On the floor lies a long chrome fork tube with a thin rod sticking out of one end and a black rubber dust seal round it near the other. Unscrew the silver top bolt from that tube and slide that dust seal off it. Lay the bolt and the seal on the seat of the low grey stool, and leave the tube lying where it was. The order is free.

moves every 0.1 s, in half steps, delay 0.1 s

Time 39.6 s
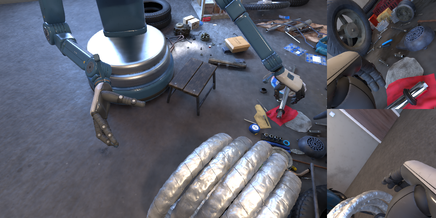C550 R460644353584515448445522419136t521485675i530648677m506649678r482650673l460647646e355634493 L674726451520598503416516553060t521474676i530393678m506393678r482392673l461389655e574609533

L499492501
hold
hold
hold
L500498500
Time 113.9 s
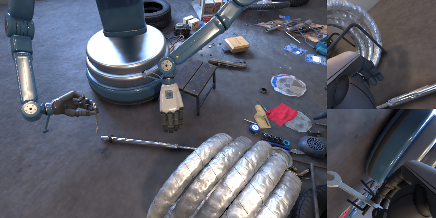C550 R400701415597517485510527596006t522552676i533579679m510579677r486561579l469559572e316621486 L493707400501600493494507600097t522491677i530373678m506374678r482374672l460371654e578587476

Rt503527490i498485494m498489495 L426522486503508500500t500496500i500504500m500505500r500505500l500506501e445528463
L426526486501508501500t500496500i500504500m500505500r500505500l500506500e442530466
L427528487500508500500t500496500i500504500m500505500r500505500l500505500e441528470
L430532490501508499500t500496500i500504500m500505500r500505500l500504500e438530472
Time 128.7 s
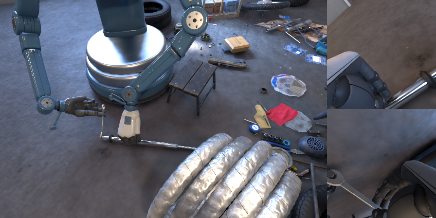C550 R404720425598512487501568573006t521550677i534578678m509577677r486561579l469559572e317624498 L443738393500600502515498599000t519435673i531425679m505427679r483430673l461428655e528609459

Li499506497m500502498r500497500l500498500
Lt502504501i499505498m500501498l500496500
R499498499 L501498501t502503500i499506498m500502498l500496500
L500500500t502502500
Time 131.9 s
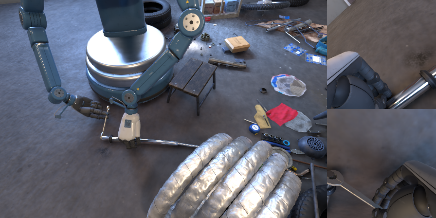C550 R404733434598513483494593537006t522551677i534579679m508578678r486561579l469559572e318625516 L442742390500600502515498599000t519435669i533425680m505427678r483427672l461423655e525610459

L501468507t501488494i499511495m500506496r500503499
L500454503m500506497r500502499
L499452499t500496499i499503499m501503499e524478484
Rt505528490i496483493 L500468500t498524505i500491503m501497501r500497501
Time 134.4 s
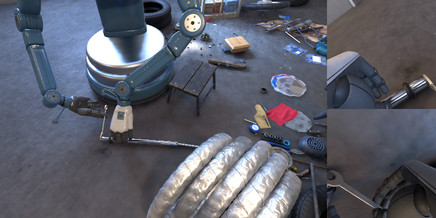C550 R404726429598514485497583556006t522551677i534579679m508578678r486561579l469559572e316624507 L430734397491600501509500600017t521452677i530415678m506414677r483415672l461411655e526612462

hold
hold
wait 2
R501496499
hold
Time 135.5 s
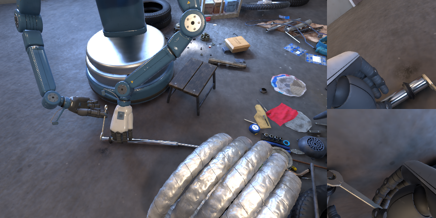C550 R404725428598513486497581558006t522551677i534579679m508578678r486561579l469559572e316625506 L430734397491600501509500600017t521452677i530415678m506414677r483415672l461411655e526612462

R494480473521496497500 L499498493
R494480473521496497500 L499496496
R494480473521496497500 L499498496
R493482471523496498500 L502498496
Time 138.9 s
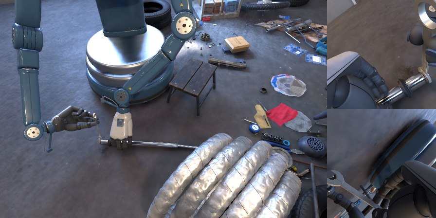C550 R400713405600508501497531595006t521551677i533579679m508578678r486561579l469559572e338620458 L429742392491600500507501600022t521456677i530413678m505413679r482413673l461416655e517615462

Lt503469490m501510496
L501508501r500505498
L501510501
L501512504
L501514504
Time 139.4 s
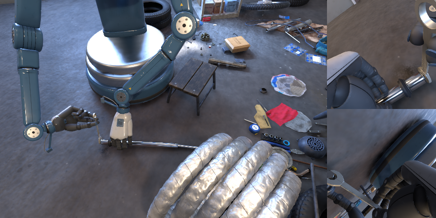C550 R400713405600509501497531595006t521551677i533579679m508578678r486561579l469559572e338620458 L429742392491600500507500600022t521456677i530413678m506413679r482414673l461417655e517615462

L501518504
L501522504r501503499
L501526504
L501528504
L503530506
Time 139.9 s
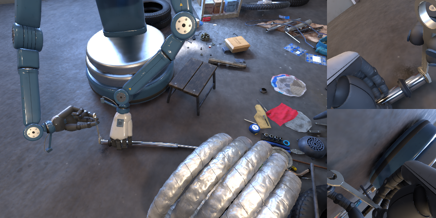C550 R400713405600509501497532595006t521551677i533579679m508578678r486561579l469559572e338620458 L428742391491600501507500600022t521457677i530413678m506413678r483414672l461417655e517615462

hold
hold
Ll501503499
L500504503
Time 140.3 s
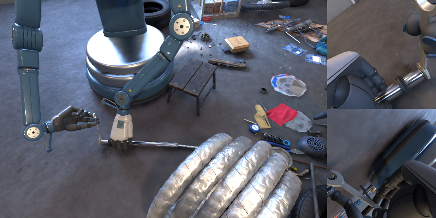C550 R400713405600509501497531595006t521551677i533579679m508578678r486561579l469559572e338620458 L429746392491600500508500600020t521455677i530414678m506414677r483413673l461416655e515616463

R500502503
R501506510493498501500
R499508517487498504500
R500510521484500503500
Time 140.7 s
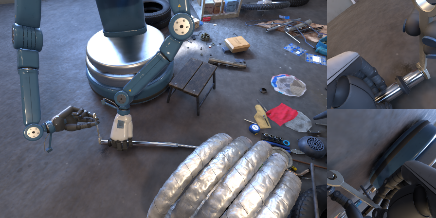C550 R400713406600509501496533594006t521551677i533579679m508578678r486561579l469559572e337620459 L429746392492600500508500600020t521455677i530414678m506415677r483413673l461416655e515616463

R499508520483502502500 Lr500504499l500501500
R500510521483500502500
R499510520486500502500
R499506511490500501500 L501504504
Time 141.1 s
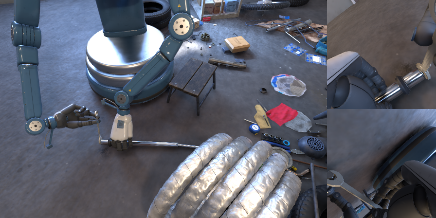C550 R400714410599510501495544590006t521551677i533578678m508578678r486561579l469559572e331622468 L429746392492600500508500600020t521455677i530414678m506415677r483414672l461416655e514616463

R498504504t507528490m500491496
hold
hold
R499498493507502502500
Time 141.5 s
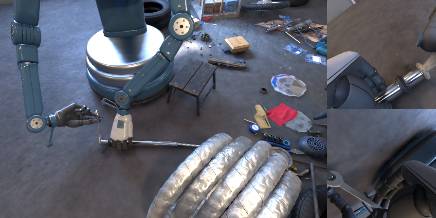C550 R400715411599510500495547588006t521551677i533578678m509578678r486561579l469559572e329623471 L429746392492600500507500600020t521455677i530414678m506415677r482415672l461417655e515616463

R498494486514502501500
R498492480517500501500
R498494480517500498500
R498494480517500498500
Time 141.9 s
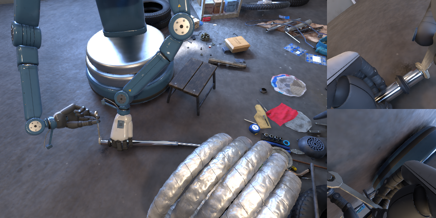C550 R400714408599510501495540592006t521551677i533578678m509579678r486561579l469559572e332622466 L429746392491600500507500600020t521455677i530414678m506415677r482415672l461417655e515616463

R500494482517500501500 Lt502470489i499515494m500507498r500504499l500501500
R501494489510500502500
hold
hold
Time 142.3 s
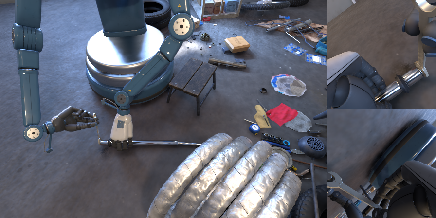C550 R400713405600509501496530595006t521551677i533578678m509579678r486561579l469559572e339620457 L429746392491600500507500600019t522454677i529413678m506415677r482415673l461417655e514616463

Lt501472490i500516494l501502500
Lt501478493i500513496m500505499l501501500
Lt500493498i500504499m500502500r500501500l500501500
Lt500501500i499500500m500499500r500499500l500499500
Li499499500
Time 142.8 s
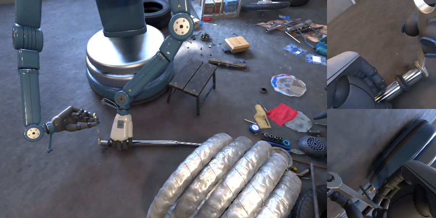C550 R400713405600509502496530595006t521551677i533578678m509579678r486561579l469559572e339620457 L429746392492600500507501600020t522455677i530412678m506414677r482415673l461417655e514616463

Lt500501500m500499500r500499500l500498500
Li500499499m500498500r500499500
R500498500 Lt500504500i500497499m500496500r500497500l500497500
Lt500507500i500495500m500493501r500494499l500493500
L501502501i501496500m500493501r500495500l500491500
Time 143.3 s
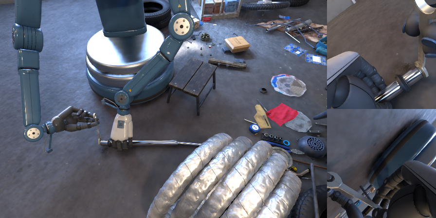C550 R400713405600509501496530595006t521551677i533578678m509579678r486561579l469559572e339620457 L429746392491600500507500600023t522455676i529410678m506412676r482412673l461414655e515616464

Li501499500m500493502l500492500
L500498500t499505500m500493502
L501480501t499503500m500496502
L500460503497500500500t500497500e525488491
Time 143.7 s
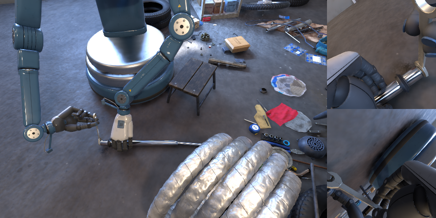C550 R400713405600509501496530595006t521551677i533578678m509579678r486561579l469559572e339620457 L429746392491600500507500600032t521461676i530407678m506408676r482407673l461405655e515616464

L497456508485498498500t501489498i500503499m500503499r500504500l500504500e524500506
L493464517472496496500t502481496i499508498m500505498r501500500l500500499e513516526
L490476522469496495500t502480494i499510497m500506498r500499500l500499500
L492480515472498496500t499508502i500496501m500498501
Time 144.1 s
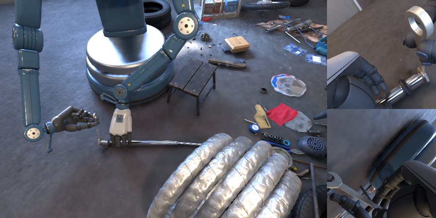C550 R400713405600509502496530595006t521551677i533578678m509579678r486561579l469559572e339620457 L428738393493599490505510599022t522451674i530410677m506408677r482409673l461407655e520617465

L494488514478498496500i501494502m500498501
L497492511485498498500m500498501
L498496507492500500500i500499501
Ri497484494m499490495
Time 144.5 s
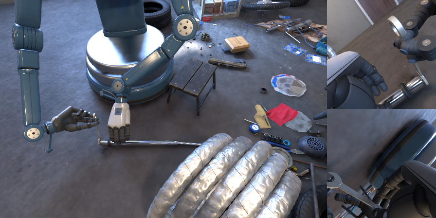C550 R400713405600509501496530595006t521551677i533578678m509579678r486561579l469559572e339620457 L427735395496596474504526596029t521458676i530408678m506407677r482407673l461404655e519620471

hold
hold
L497498500500498500500t500498500i500503499m500501500r500503500l500502500
L494500500t500495500i500506499m500504500r500506500l500506500
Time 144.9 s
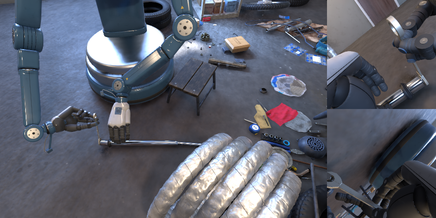C550 R400713405600509501496530595006t521551677i534578679m509579678r486561579l469559572e339620457 L427735395496596473504528596030t521459676i530408678m506408677r482407673l461404655e519620471

L493500498500498500500t500492500i500509500m500508500r500509500l500509500
L494500500499498501500t500490500i500510500m500510500l500510500
L493500498499496501500t500499500i500499500m500499500l500504500
L494502500t501490497i500504498m500502499r500505500l500504500
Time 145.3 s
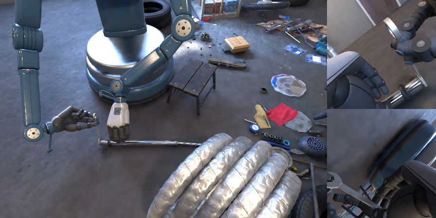C550 R400713405600509501496530595006t521551677i534578679m509579678r486561579l469559572e339620457 L426735395496596472502528596012t521450677i530418678m506417678r482416673l461414655e517621472

L495500497500498500500t500499500i500503500m500502500
L496500498500498500500t500498501i500503501m500504501
L496504498t500501502i500502501m500503501
L500510500t500497499i500502499m500501499
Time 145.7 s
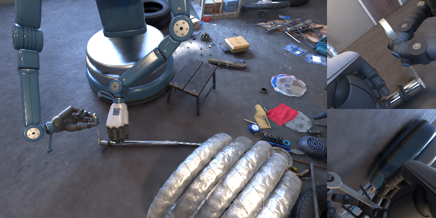C550 R400713405600509501496530595006t521551677i534578679m509579678r486561579l469559572e339620457 L425736394497596472501528596008t521448677i530420678m506418678r482420673l461417655e515622472

L501512499t501486495i499508497m500504498
L500512500t500499500i500501500m500501500
L499510501t500495499i500502500m500502500
L500514503t500499500i500501500m500500501r500504500l500505500
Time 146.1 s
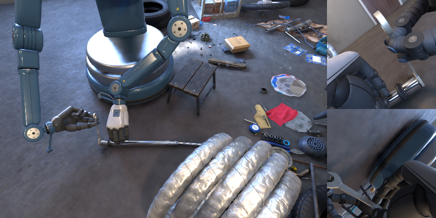C550 R400713405600509501496530595006t522551677i534578679m509579678r486561579l469559572e339620457 L425738394497596472501528596000t521442675i529423677m506420676r482420673l461417655e513622473

L501520504t500498500i500501500
L503524506e482504500
L503530506t501499500e479504500
L503534506503500500500
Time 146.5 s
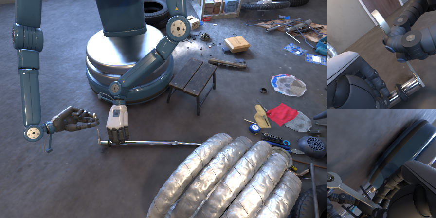C550 R400713405600509501496530595006t522551677i534578679m509579678r486561579l469559572e340620457 L425739393497596471501529596000t521442676i530423677m506420676r482424673l461422655e511622473

hold
L504534507
hold
Rt507528489 Lt501498499
hold
R500500500 L504534504
R500502500 L503534500
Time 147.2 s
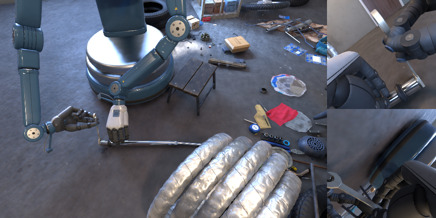C550 R400713405600509501496530595006t522551677i534578679m509579678r486561579l469559572e340620456 L424739393497595470500530595000t521443675i529423677m506420676r482424673l461422655e511623473

R500506503497500500500 L503534497
R500508508493498501500 L504534496i500499500
R499512517486496502500 L503536495
R497514524480496502500
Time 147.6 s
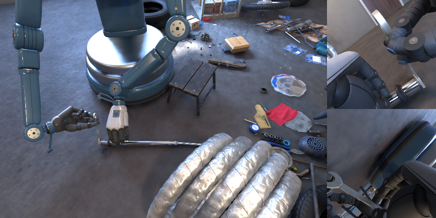C550 R400713405600509502495533594006t521551677i534578678m509578678r486561579l469559572e340620457 L424739393496596471500529596002t520445676i529425676m506420678r482424673l461422655e511622473

R497516527476496503500 Lr501502499
R497518527476496503500e458508549 Lt502493499i501498501
R499518525477498502500e464506540 Lt503492498m500502499
R499516523482498500500 Lt503490498i501498502
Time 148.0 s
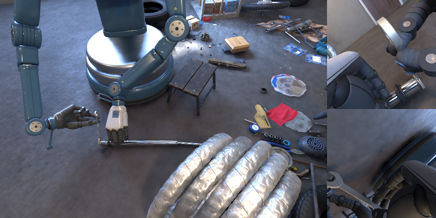C550 R399716410599510504492547588006t521550677i534577678m509578678r486561579l469559572e331622467 L424739393497596471500529596003t519447676i528427675m506419678r483425672l461422655e510622472

R498512515489500502500 L507534496t503489497
L507534496t503487496i501498501m500502499
Lt503486496
hold
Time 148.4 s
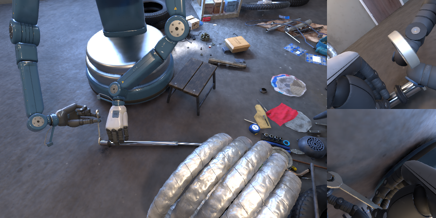C550 R399718413599511503491555583006t521550677i534577678m509578678r486561579l469559572e327622472 L424739392497596471500529596002t519448677i529429675m506420677r483425672l461422655e510622472

R499504501499500501500 Lt503485496
R500510508490500501500 Lt503484495i500498501m500504499
R499516517482500500500 Lt503483495i500499501
R499520523477500502500
